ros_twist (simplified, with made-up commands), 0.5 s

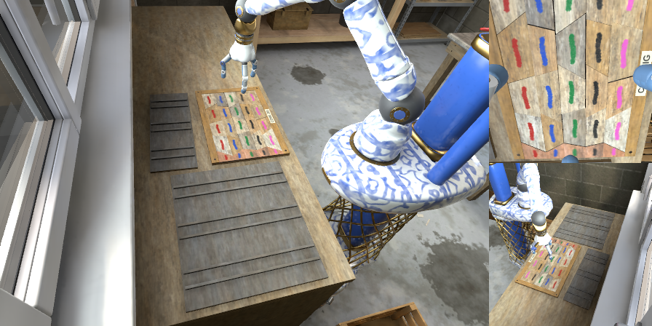R 404 -401 170, 0 -1 -100, -84 54 -1, 113, tips 0 -64 147, 56 33 147, -56 32 147. Base. Camera 683 496 781, -24 -61 -76, -96 25 10

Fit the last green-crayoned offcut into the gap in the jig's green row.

finished: true
